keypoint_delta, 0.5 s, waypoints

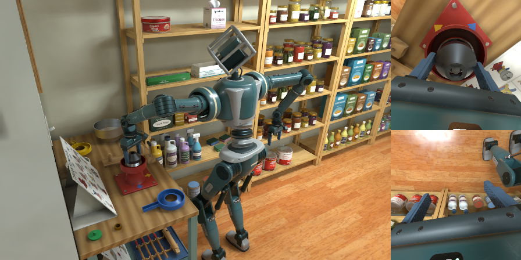R 560 995 1826, 0 100 -1, -72 0 -69, 110. L -321 816 1317, 2 100 -1, -51 0 -86, 81. Base. Camera 1751, 0 45 89, 100 0 0

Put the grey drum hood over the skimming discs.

R500500500 L500524500506501510493501488 B500500500
